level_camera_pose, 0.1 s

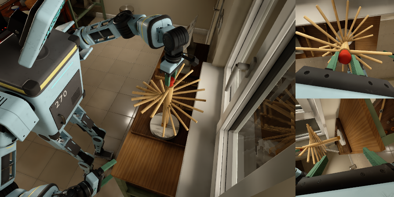R -172 857 267, 63 37 68, -25 93 -27, 110. L 95 582 566, 0 100 0, -60 0 -80, 36. Base. Camera 1815, -1 78 62, 100 1 0
R457714317563537568475593473110 L524645392500600500440500420036 B500500500

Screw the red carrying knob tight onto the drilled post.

L524645392500600500408500460028
